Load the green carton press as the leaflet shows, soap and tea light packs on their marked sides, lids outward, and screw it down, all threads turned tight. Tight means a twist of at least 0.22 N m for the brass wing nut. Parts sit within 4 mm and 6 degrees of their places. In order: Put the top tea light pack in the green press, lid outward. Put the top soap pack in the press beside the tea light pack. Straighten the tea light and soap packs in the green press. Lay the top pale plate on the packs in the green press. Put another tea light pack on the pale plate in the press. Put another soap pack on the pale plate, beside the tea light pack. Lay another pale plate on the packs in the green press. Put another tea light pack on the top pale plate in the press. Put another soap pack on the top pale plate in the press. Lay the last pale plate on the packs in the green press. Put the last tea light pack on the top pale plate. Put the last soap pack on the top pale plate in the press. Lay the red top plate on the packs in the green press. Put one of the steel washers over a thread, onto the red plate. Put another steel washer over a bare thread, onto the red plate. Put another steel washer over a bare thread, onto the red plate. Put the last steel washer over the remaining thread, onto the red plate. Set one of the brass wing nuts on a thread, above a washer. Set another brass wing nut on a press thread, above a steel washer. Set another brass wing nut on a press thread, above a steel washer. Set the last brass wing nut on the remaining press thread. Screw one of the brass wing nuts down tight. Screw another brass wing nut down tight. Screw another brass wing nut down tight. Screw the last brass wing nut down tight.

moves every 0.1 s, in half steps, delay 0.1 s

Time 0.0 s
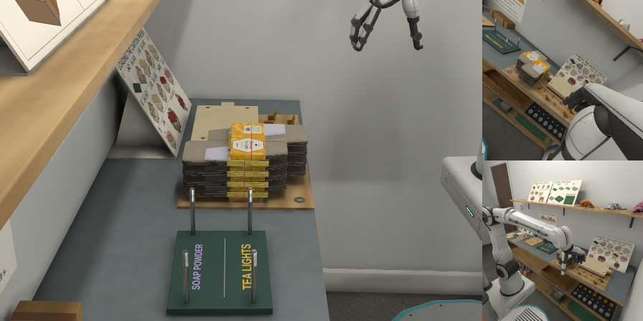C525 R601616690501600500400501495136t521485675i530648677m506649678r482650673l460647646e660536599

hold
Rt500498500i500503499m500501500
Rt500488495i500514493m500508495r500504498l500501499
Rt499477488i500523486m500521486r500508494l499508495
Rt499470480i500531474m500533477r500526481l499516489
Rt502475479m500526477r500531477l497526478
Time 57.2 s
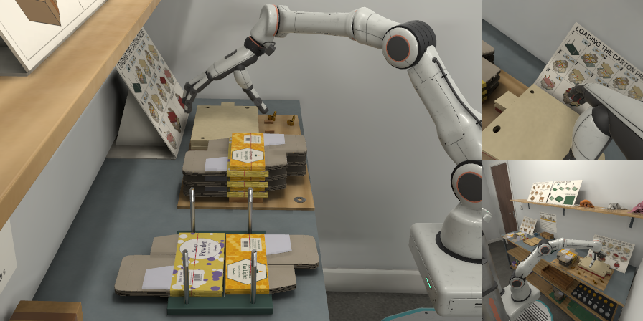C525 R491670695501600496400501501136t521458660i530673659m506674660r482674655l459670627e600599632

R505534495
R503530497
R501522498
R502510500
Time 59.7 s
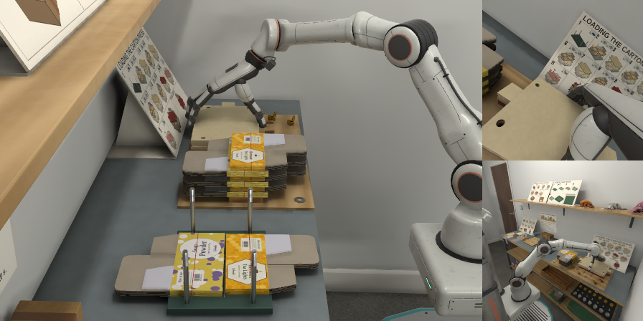C525 R492677694501600497400501501136t522465665i530666665m506666666r482666662l460660637e600599631

Ri500484506m500491503r501497501
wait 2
Rt498521508i500485506
Rt498519507m500491503
Rt498517507i500486506
R501500498t498516506m501492502r500497501
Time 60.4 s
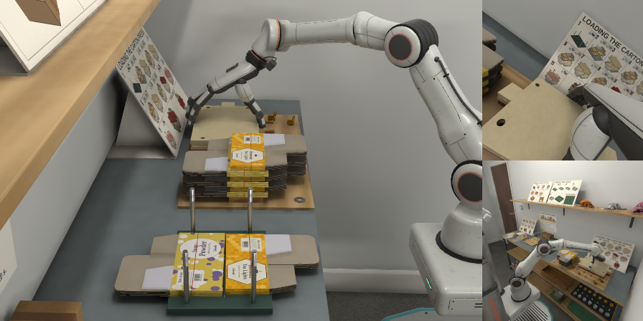C525 R492677694500600496400500501136t522467665i530668665m506668666r482668662l460657639e601598631

hold
R501498498t498515505i500487505
R501496498
hold
R502494500
R502492500t497513505
R501490498
R501490498
R502488500
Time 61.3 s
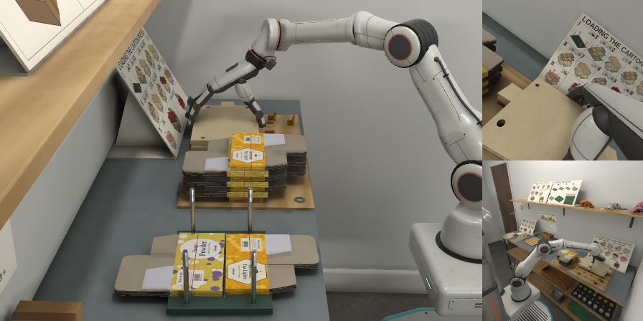C525 R492677693500600496400500501136t521467665i530668665m506668666r482668661l460657639e601598631

R502488500
R501488498
R501488498
hold
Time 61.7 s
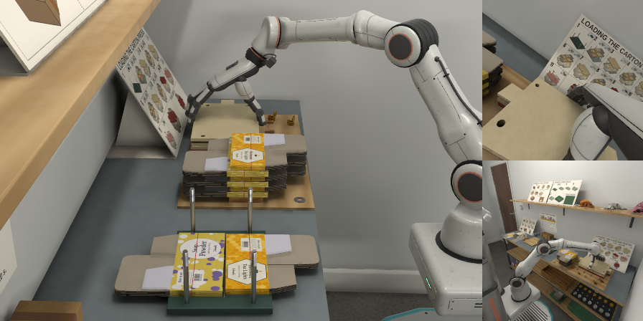C525 R492675693500600496400500501136t521467665i530668665m506668666r482668661l460657639e601598631

hold
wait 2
R502494500
hold
hold
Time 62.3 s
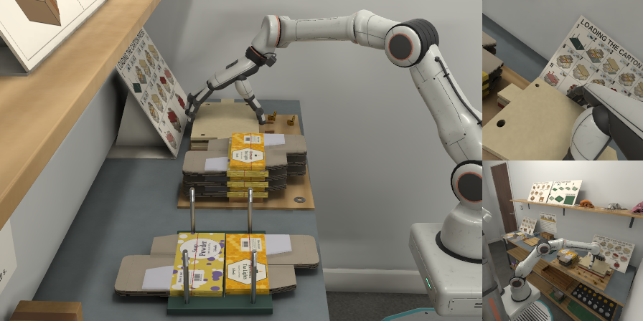C525 R492675694500600496400500501136t521467665i530668665m506668666r482668661l460657639e601598631

hold
hold
Rt499512505m500492503
hold
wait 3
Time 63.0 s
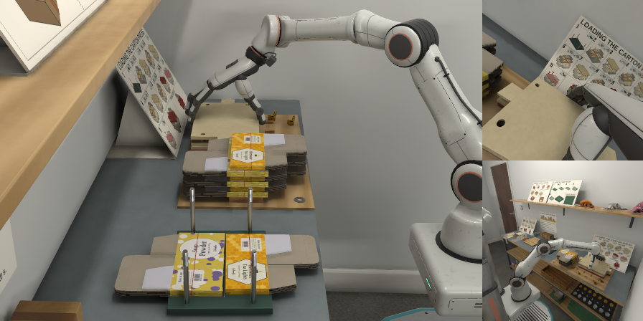C525 R492675694500600496400500501136t521466665i530668665m506668667r482668662l460657639e601598631

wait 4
R501474498
R501450498
R501432498
R501428498
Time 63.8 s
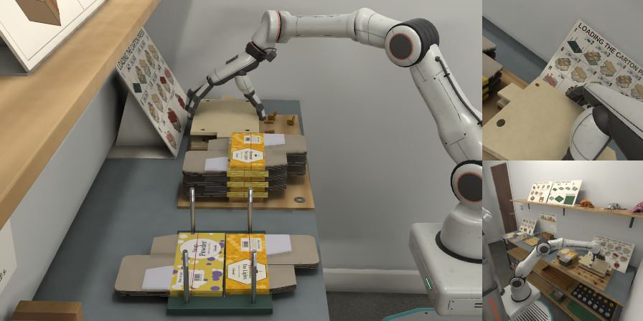C525 R492668694500600497400500501136t522466665i530668665m506668667r482668662l460657639e601598630

R502426491
R503430479
R503446448
R501466415
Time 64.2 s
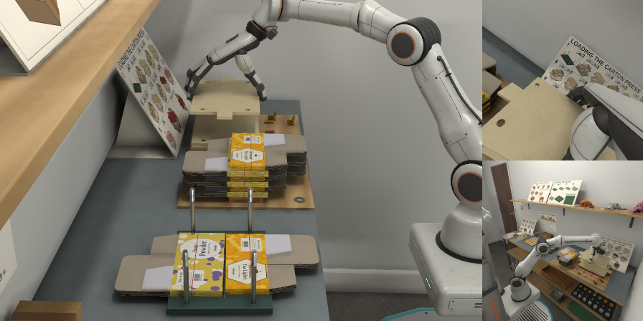C525 R492653691500600497400500502136t521466665i530668665m506668667r482668662l460657639e603595627

R500482395
R502494392500498500500
R503498390i499486506m500493502r501497501
R503496390
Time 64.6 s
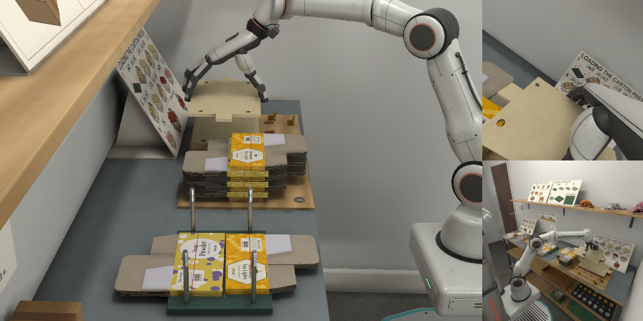C525 R492651668500600497400500501136t522466665i530668665m506668667r482668662l460657639e611587614

R502494392
R503496390
R503496392500498500500
R503496390
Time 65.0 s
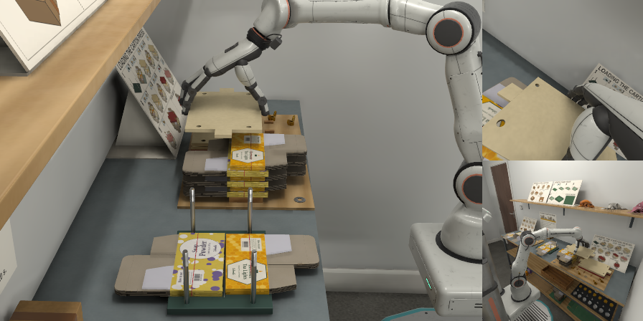C525 R492651647500600497400500501136t522466665i530668665m506668667r483668661l460657639e617583606

R502496392
R502496394
R502496392
R502496392498498500500
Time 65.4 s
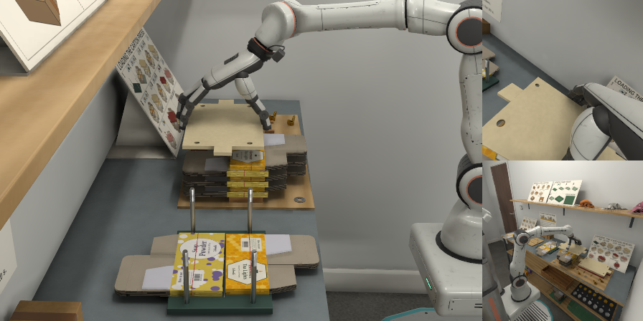C525 R492651620500600497400500501136t522466665i530668665m506668667r483668661l460657639e625580597

R502496392
R502496392
R503496392
R503498392
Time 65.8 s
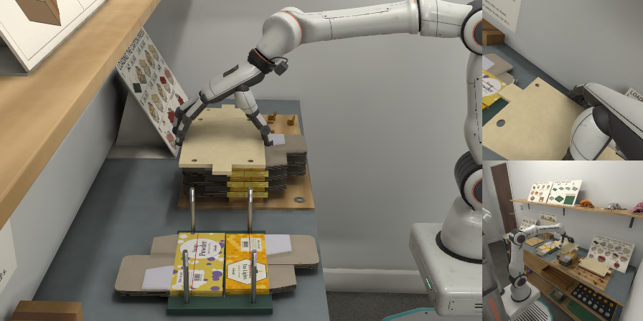C525 R492650599500600498400500500136t522466665i530668665m506668667r483668661l460657639e628580594

R502496394
R502496392
R502496392500498500500
R502496392
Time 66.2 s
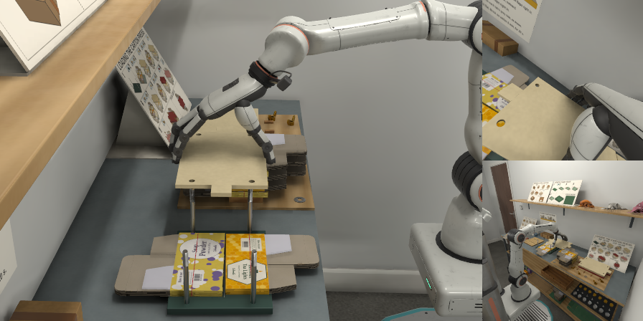C525 R492651575500600498400500500136t522466665i530668665m506668667r483668661l460657639e629580592

R502498392498498500500
R502498394
R503498404498498500500
R503500415
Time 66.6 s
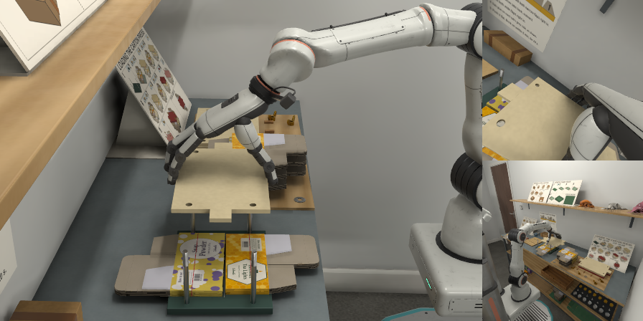C525 R492651548500600498400499499136t522466665i530668665m506668667r483668661l460657639e623581587

R502502435
R501500456
R503498481
hold
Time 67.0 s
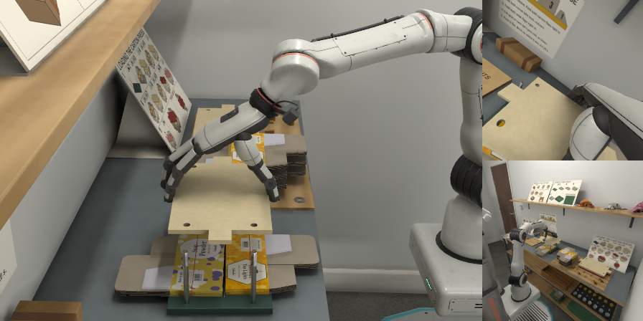C525 R492652535500600498400500499136t522466665i530668665m506668667r483668661l460657639e620582584

hold
hold
hold
hold
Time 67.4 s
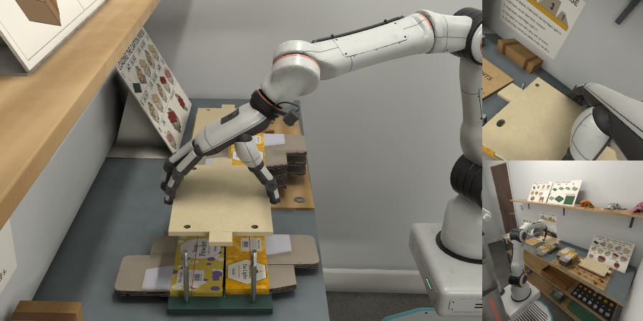C525 R492652535500600497400499499136t522466665i530668665m506668667r483668661l460657639e621582584

R501496504
R501496506
hold
hold
hold
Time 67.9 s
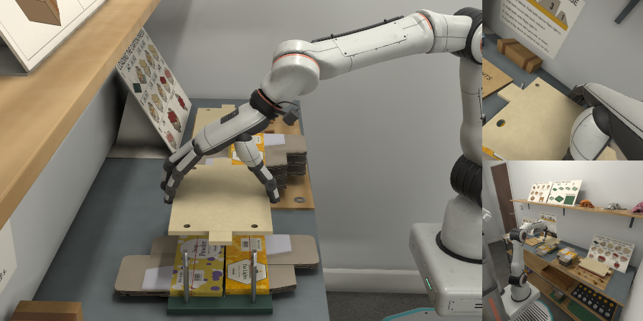C525 R492652535499600497400499499136t522466665i530668665m506668667r483668661l460657639e621582584

R501498481
R502502460t498512504i500486506r500496501
R503508454
R502510460
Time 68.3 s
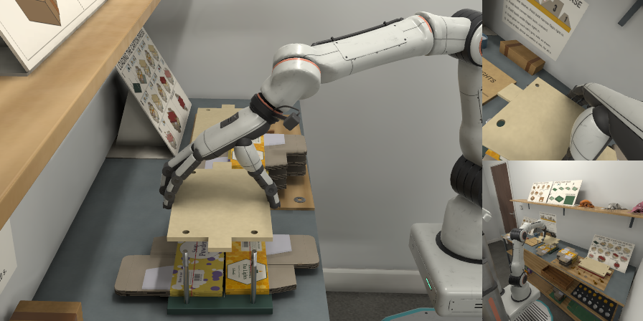C525 R492653528500600498400499499136t522467665i530668665m506668667r483668661l460657639e618582582

R501512479
R502510493t497511504i500485506m501493502r500497501
R502512501498500500500
R503514503
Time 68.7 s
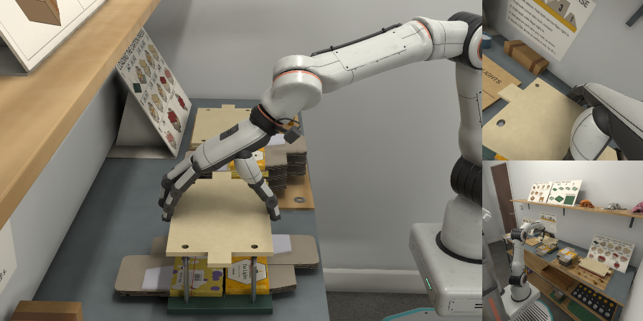C525 R492656525499600497400499499136t522467665i530668665m506668667r483668661l460657639e617583580

R501528504
R501544504
R500554502
R502556501
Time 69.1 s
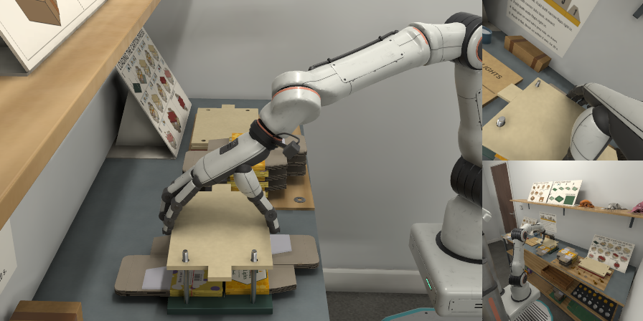C525 R492666525500600497400500498136t522467665i530668665m506668667r483668661l460657639e616583580

R502556501
R502548501
R503536503
R503524503
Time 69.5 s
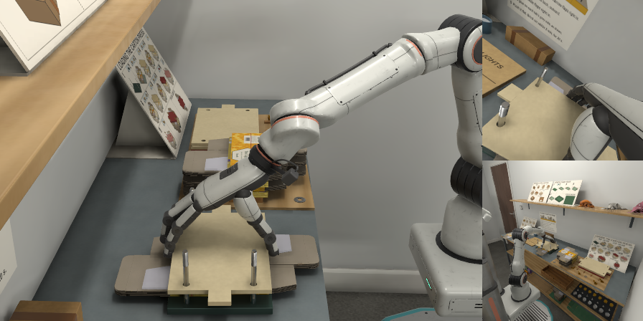C525 R492678525500600497400500498136t522467665i530668665m506668667r483668661l460657639e614584579

R500508502
hold
hold
hold
R502500501t499505502i500493503m500496501r500498501
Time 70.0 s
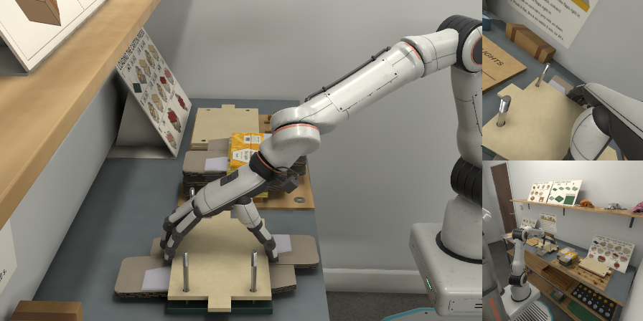C525 R492679525499600497400499498136t521467665i530668665m506668667r483668661l460657639e614584579

Rt501500500i500500501m500500501r500499500
Rt500499499i500501499m500501499r500501499l500501499
Rt497498499i500501499m500501499r500502498l500502498
Rt499497498i500502497m500502497r500503498l500503498
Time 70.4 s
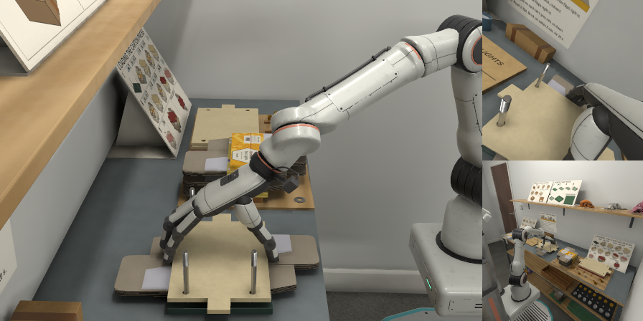C525 R492679525499600497400499498136t521465664i531670664m506670665r483669660l460657638e614584579

Rt500496498i500503497m500503497r500503497l500503497
Rt501495497i500505495m500505494r500504496l500509492
Rt500495497i499503497m500503497r500503497l499510491
Ri499501499m500501499
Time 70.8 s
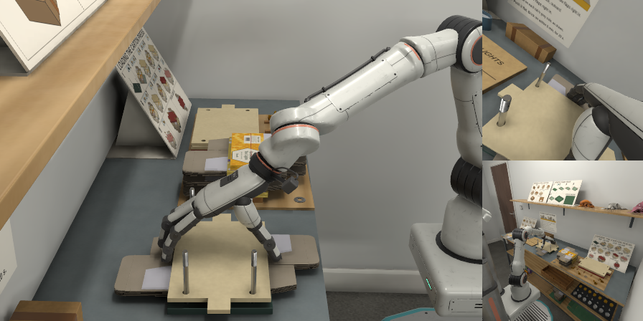C525 R492679525499600497400499498136t521459661i530674659m506674660r482674655l459667630e614584578

Rt500499500i500499500
R502484501i500499500m500499500
R502464501i500499500
R502438501
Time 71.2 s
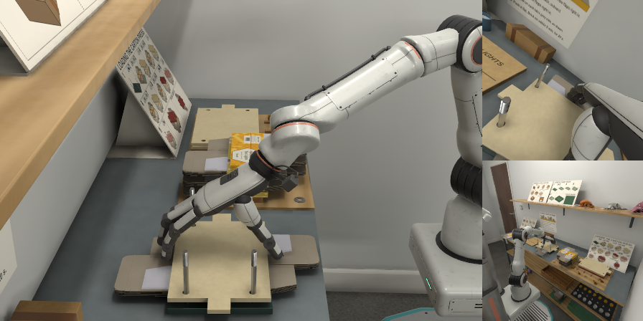C525 R492676525499600497400499499136t521459661i530673660m506673661r482674655l459670628e614584579

R502418501
R501408504
R501408504
R502420501
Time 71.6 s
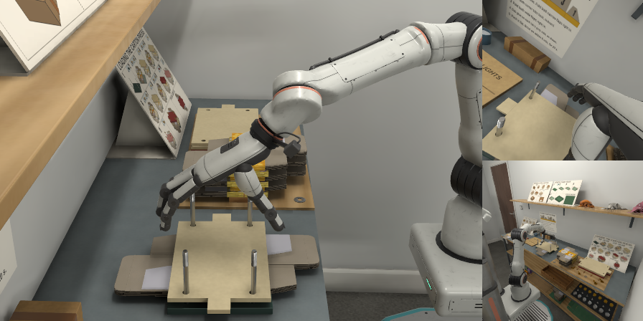C525 R492657525499600497400499499136t521458661i530673660m506673660r482674655l459670628e617583581

R502442501
R502462501
hold
R500496502
